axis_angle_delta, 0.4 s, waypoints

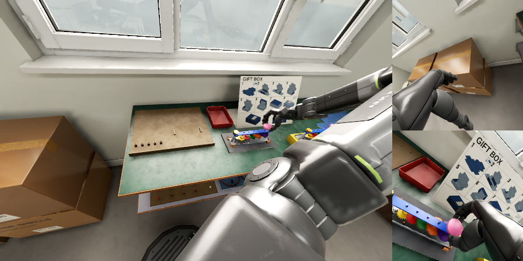R 157 -701 118, 0 0 -100, 81 -59 0, 36, tips 16 21 124, 24 72 125, 6 72 125, -10 43 56, -22 42 51. L 450 241 248, 0 0 -100, -100 0 0, 96, tips 15 12 123, 21 -106 124, 4 -106 125, -13 -107 122, -28 -104 102. Base. Head -46 41. Camera 121 -62 559, 42 -54 -73, -71 -70 10

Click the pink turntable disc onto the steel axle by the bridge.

right position: 0.1 0.1 -0.2; gripper: 2.1; thumb: 0.3 2.6 -0.7; index: -0.2 -1.2 -0.3; middle: 0.0 -1.3 -0.5; ring: 0.0 0.0 0.0; little: 0.0 0.0 0.0
left position: 0.0 0.0 0.0
base: 0.0 0.0 0.0
